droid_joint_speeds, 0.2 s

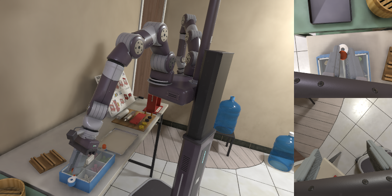R joints 36 32 4 147 68 -28 -174, 206 -416 231, -16 -42 -89, -94 35 0, 94. L joints 92 40 58 58 56 -1 128, 40 679 90, -3 42 -91, 100 9 1, 16. Torso joints 858. Base. Camera -458 980 575, 56 -76 -32, -77 -63 13

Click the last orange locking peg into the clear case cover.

[0.00, 0.00, 0.00, 0.00, 0.00, 0.00, 0.00, 0.00, 0.00, 0.16, -0.18, 0.02, 0.02, 0.00, -0.01, 0.99, 0.000, 0.000, 0.000, 0.00]
